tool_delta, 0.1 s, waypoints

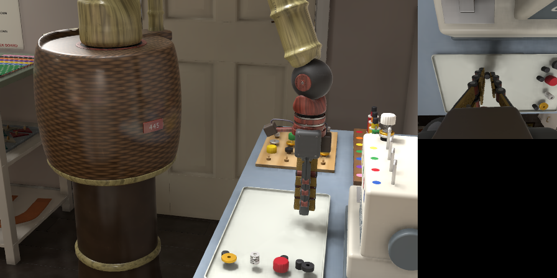R 204 553 1118, 0 100 -1, -19 -1 -98, 13. Base. Camera 608, 0 34 94, 100 1 0

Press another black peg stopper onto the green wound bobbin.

R509428484501500499487 B500501500
